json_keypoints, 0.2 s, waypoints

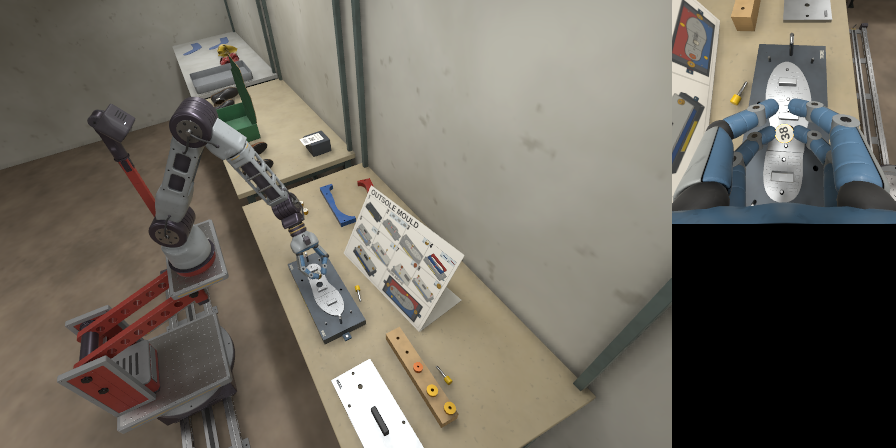R 686 -335 104, 7 -68 -73, -100 -9 -2, 9, tips 19 -13 144, 18 12 144, -18 17 147, -18 -17 147. Base. Camera 529 -1063 1035, 23 68 -69, 90 -42 -11
{"arm": {"points": [677.2, -253.4, 192.3, 700.7, -333.2, 104.6, 671.5, -335.9, 104.2], "thumb": [18.9, -12.8, 144.0], "index": [18.4, 12.5, 144.1], "middle": [-18.4, 17.4, 146.8], "ring": [-18.4, -17.1, 146.6]}, "base": [0.0, 0.0, 0.000]}

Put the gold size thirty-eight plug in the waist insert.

{"arm": {"points": [667.0, -255.1, 176.2, 693.8, -334.9, 90.1, 674.2, -339.0, 90.1], "thumb": [18.9, 13.7, 128.1], "index": [18.4, -23.4, 119.5], "middle": [-18.4, -27.1, 117.3], "ring": [-18.4, 27.0, 117.1]}, "base": [0.0, -0.2, 0.000]}
